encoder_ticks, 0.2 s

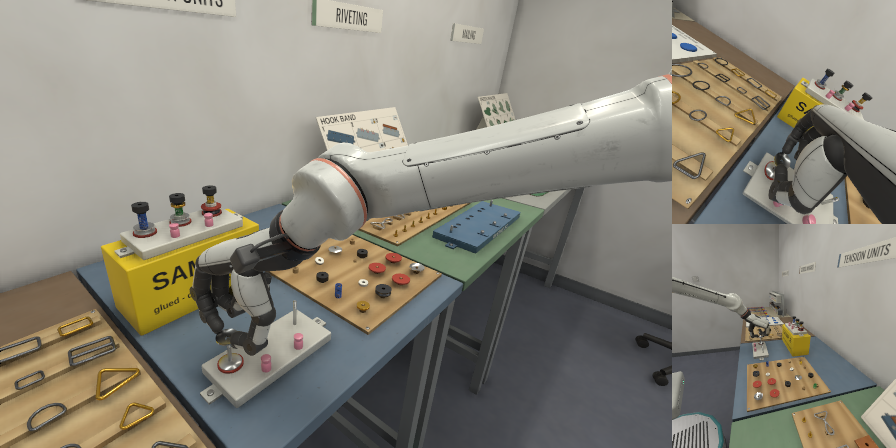R joints -2 4 107 -14 34 12, 673 45 58, 7 13 -99, 98 -21 4, 11, tips 25 41 154, 25 87 157, 9 61 103, -14 57 91, -30 56 83. Torso joints 334. Camera 369 363 441, 37 -83 -42, -90 -43 5
2022,2091,3264,1886,2437,2184,11,25,41,154,25,87,157,9,61,103,-14,57,91,-30,56,83,334

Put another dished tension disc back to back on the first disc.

2021,2094,3272,1886,2424,2192,10,25,42,154,25,85,156,9,61,103,-14,57,91,-30,56,83,334
